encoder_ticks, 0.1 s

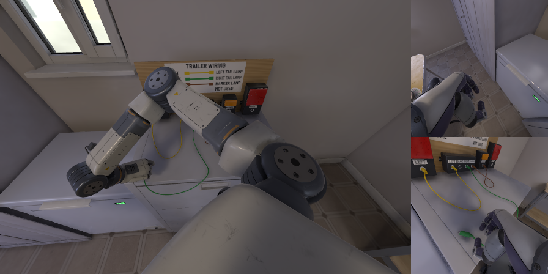R joints 96 14 -120 99 -95 103 25, 494 -146 31, 34 -16 -93, -40 -91 0, 9, tips 17 30 107, 18 65 107, 6 43 74, -10 41 66, -21 39 59. L joints 29 84 -21 128 67 -74 86, 473 348 174, 11 -38 -92, -81 -57 14, 10, tips 17 -29 107, 17 -65 108, 7 -44 74, -10 -40 66, -21 -39 60. Torso joints 873. Base. Head -53 46. Camera 99 -64 546, 42 -56 -72, -80 -60 0
3141,2209,685,3176,969,3221,2335,9,17,30,107,18,65,107,6,43,74,-10,41,66,-21,39,59,2381,3009,1809,3504,2806,1201,3025,10,17,-29,107,17,-65,108,7,-44,74,-10,-40,66,-21,-39,60,873,0,0,2048,1446,2569

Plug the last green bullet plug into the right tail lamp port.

3142,2212,680,3173,958,3215,2318,9,17,30,107,17,64,107,6,44,74,-10,41,65,-21,39,59,2382,3008,1809,3503,2806,1201,3025,10,17,-29,107,18,-65,108,7,-44,74,-10,-40,66,-21,-39,60,873,0,0,2048,1446,2569
